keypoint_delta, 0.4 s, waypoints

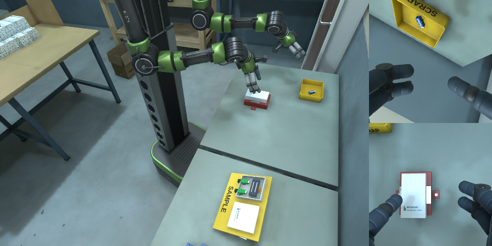R 261 631 773, 44 89 -15, -35 1 -94, 75, tips 0 -47 145, 12 45 146, -12 45 146. L 519 633 951, 62 64 -45, 25 39 89, 40, tips 0 29 129, 12 -28 131, -12 -28 130. Base. Camera 781, -8 74 67, 99 11 0

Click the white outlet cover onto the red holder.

R442517450551459490561457486t500500500i500500500m500500500 L500500500501502504499498496t500500500i500500500m500500500 B500500500
